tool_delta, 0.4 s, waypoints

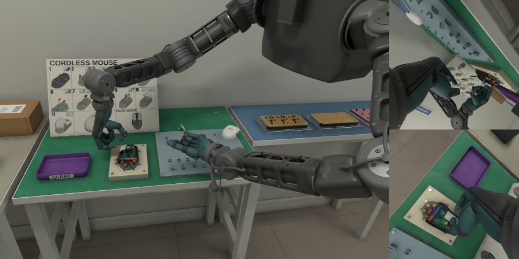R -230 530 794, 61 78 12, -76 62 -18, 12, tips 17 27 106, 17 66 107, 7 43 72, -10 41 64. L -45 472 727, -97 -8 24, -20 -33 -92, 3, tips 15 -34 124, 16 -60 126, 7 -44 74, -10 -40 66. Base. Camera 587, 2 50 87, 100 -5 0

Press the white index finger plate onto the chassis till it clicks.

R500501481500500500501t500500499i500500500m500500500r500500501 L499502501500500500499t500500500i499501500m500500499r500500499
